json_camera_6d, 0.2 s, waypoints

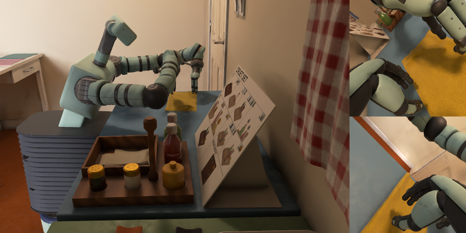R -12 -128 1474, 3 92 39, 7 -39 92, 32, tips 13 17 105, 18 61 105, 3 62 105. L 97 -129 1484, 1 94 35, 6 -35 93, 32, tips 12 -17 104, 18 -61 105, 3 -62 106. Base. Camera 482, -2 -93 -37
{"right": {"position": [-0.012, -0.128, 1.474], "rotation": [-0.997, -0.002, 0.076, 0.071, -0.388, 0.919], "gripper": 0.032, "thumb": [0.013, 0.017, 0.105], "index": [0.018, 0.061, 0.105], "middle": [0.003, 0.062, 0.105]}, "left": {"position": [0.097, -0.129, 1.484], "rotation": [-0.998, -0.010, 0.066, 0.065, -0.354, 0.933], "gripper": 0.032, "thumb": [0.012, -0.017, 0.104], "index": [0.018, -0.061, 0.105], "middle": [0.003, -0.062, 0.106]}, "base": [0.000, 0.000, 0.000]}

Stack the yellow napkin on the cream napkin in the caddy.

{"right": {"position": [-0.020, -0.131, 1.482], "rotation": [-0.997, -0.002, 0.077, 0.072, -0.388, 0.919], "gripper": 0.032, "thumb": [0.013, 0.017, 0.105], "index": [0.018, 0.060, 0.105], "middle": [0.003, 0.061, 0.105]}, "left": {"position": [0.097, -0.125, 1.477], "rotation": [-0.997, -0.006, 0.078, 0.075, -0.356, 0.932], "gripper": 0.032, "thumb": [0.013, -0.016, 0.104], "index": [0.018, -0.061, 0.105], "middle": [0.003, -0.062, 0.105]}, "base": [0.000, 0.000, 0.000]}
